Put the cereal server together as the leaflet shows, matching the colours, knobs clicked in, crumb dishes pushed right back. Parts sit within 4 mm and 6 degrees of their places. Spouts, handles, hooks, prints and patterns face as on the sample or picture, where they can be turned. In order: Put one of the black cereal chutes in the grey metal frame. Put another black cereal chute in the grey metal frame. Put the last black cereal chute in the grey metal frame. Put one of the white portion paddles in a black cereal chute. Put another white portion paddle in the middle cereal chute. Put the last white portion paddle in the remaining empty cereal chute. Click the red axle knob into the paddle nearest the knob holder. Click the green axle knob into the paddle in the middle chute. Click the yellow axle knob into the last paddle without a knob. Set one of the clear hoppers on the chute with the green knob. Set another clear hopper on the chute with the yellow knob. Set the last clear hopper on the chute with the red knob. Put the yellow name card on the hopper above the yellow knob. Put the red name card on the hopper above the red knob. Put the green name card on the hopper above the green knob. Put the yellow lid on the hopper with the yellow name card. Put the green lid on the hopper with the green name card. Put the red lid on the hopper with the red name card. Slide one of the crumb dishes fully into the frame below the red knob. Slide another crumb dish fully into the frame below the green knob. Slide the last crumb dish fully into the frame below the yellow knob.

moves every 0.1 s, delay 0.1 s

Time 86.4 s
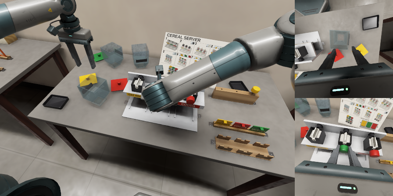C549 R517619362515571569598500478034e582534324 L425603395500600500403500523067e372542330

R500498499
R499498496
R499498495
hold
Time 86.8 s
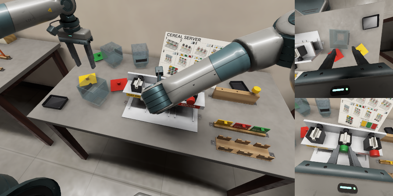C549 R517620360515571569598500478034e582534322 L425604394500600500403500523067e372542328

hold
hold
hold
hold
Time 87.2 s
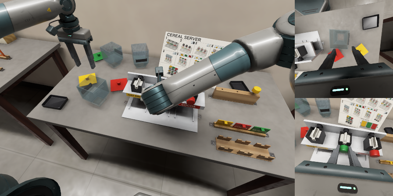C549 R517620360515570569598500478034e582534322 L425604394500600500403500523067e372542327

R500498498
hold
hold
hold
R501499499
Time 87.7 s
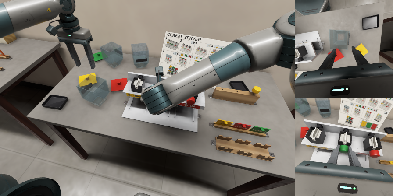C549 R517620361515570569598500478034e582534322 L425604394500600500403500523067e372542327

hold
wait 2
R501499499500500500518
hold
hold
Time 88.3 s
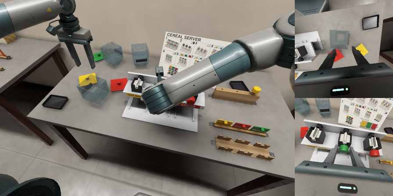C549 R517620361516570569598500478052e582534323 L425604394500600500403500523067e372542328

hold
R499498495
R496494484501500500500
R493489470
R494483458500499499500e486490501
